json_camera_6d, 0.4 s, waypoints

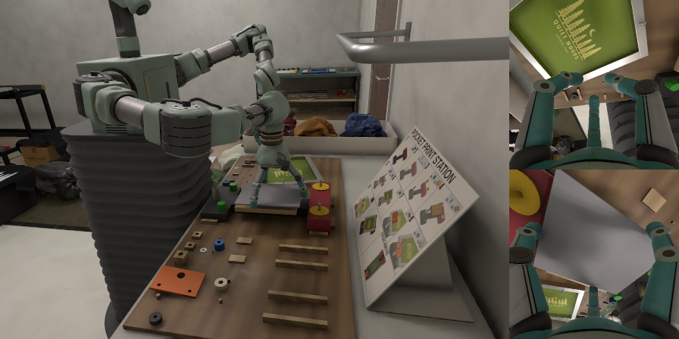R 54 66 911, 5 92 38, -98 -3 21, 142, tips 0 -85 144, 74 42 144, -73 41 146. L 54 -97 1200, 5 92 39, 14 38 -92, 39, tips 0 27 147, 24 -14 146, -24 -14 146. Base. Camera 521, -6 -92 -39
{"right": {"position": [0.054, 0.066, 0.911], "rotation": [-0.207, 0.384, -0.900, -0.977, -0.031, 0.212], "gripper": 0.142, "thumb": [0.000, -0.085, 0.144], "index": [0.074, 0.042, 0.144], "middle": [-0.073, 0.041, 0.146]}, "left": {"position": [0.054, -0.097, 1.200], "rotation": [0.989, -0.104, 0.106, 0.138, 0.379, -0.915], "gripper": 0.039, "thumb": [0.000, 0.027, 0.147], "index": [0.024, -0.014, 0.146], "middle": [-0.024, -0.014, 0.146]}, "base": [0.000, 0.000, 0.000]}

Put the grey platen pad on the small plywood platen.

{"right": {"position": [0.050, 0.060, 0.974], "rotation": [-0.207, 0.392, -0.897, -0.977, -0.031, 0.212], "gripper": 0.138, "thumb": [0.000, -0.078, 0.146], "index": [0.057, 0.037, 0.150], "middle": [-0.057, 0.035, 0.151]}, "left": {"position": [0.054, -0.097, 1.200], "rotation": [0.989, -0.104, 0.106, 0.138, 0.379, -0.915], "gripper": 0.038, "thumb": [0.000, 0.027, 0.147], "index": [0.024, -0.014, 0.146], "middle": [-0.024, -0.014, 0.146]}, "base": [0.000, 0.000, 0.000]}
